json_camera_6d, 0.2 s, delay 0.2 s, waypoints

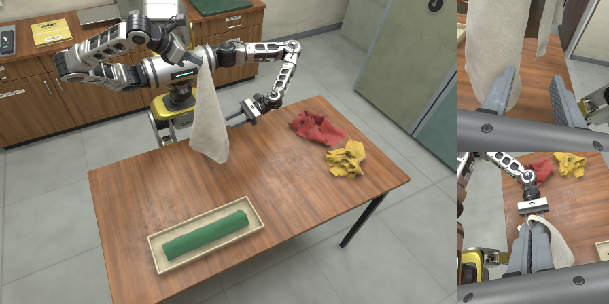R -89 -283 893, 69 17 70, 42 69 -59, 2. L 8 -124 1189, -89 45 -5, -39 -70 60, 42. Base. Camera 1845, 1 -65 -76
{"right": {"position": [-0.089, -0.283, 0.893], "rotation": [0.588, -0.700, -0.405, 0.420, 0.693, -0.587], "gripper": 0.002}, "left": {"position": [0.008, -0.124, 1.189], "rotation": [-0.238, -0.550, -0.801, -0.388, -0.702, 0.597], "gripper": 0.042}, "base": [0.000, 0.000, 0.000]}

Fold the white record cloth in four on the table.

{"right": {"position": [-0.089, -0.283, 0.893], "rotation": [0.587, -0.698, -0.411, 0.419, 0.696, -0.583], "gripper": 0.000}, "left": {"position": [-0.011, -0.116, 1.188], "rotation": [-0.229, -0.551, -0.803, -0.389, -0.704, 0.594], "gripper": 0.042}, "base": [0.000, 0.000, 0.000]}
